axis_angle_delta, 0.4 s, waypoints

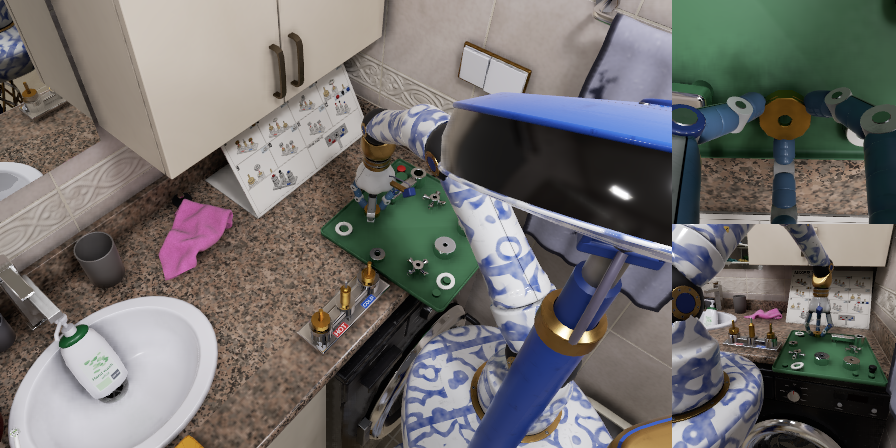R 586 100 37, 0 0 -100, -12 99 0, 32, tips 0 -24 146, 22 12 146, -20 12 146. Base. Camera -260 428 1071, 61 -17 -77, -26 -97 1

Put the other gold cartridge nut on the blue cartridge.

position: -5.5 2.1 4.0; rotation: 0.00 -0.01 1.00 23.4; gripper: 1.8; thumb: 0.0 1.3 -0.5; index: -1.6 -0.9 -0.7; middle: 1.6 -0.9 -0.8
